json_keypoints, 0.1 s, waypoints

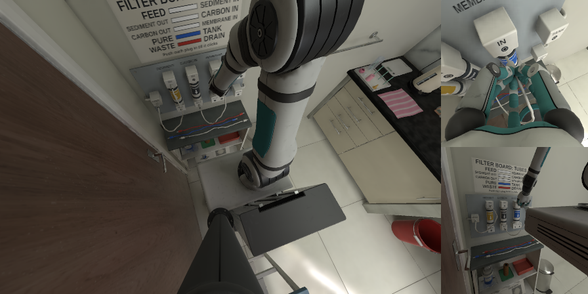R 580 -26 403, 70 -25 -67, -71 -25 -66, 9, tips 0 -11 145, 10 -3 145, 10 10 146, -9 9 146, -10 -3 145. Base. Camera -5 169 1013, 34 -11 -93, -31 -95 0
{"arm": {"points": [495.4, 3.9, 482.8, 590.3, -22.2, 412.5, 569.4, -29.4, 393.1], "thumb": [0.0, -11.2, 145.4], "index": [10.0, -3.4, 144.6], "middle": [9.6, 9.7, 146.1], "ring": [-9.5, 9.4, 146.1], "little": [-10.2, -3.5, 145.0]}, "base": [0.0, 0.0, 0.000]}

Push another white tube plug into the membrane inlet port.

{"arm": {"points": [499.9, 3.1, 485.0, 591.4, -24.6, 411.8, 577.2, -29.4, 398.5], "thumb": [0.0, -8.3, 143.3], "index": [6.0, -2.4, 142.6], "middle": [3.5, 4.5, 142.1], "ring": [-3.6, 5.2, 142.0], "little": [-5.2, -1.6, 142.1]}}
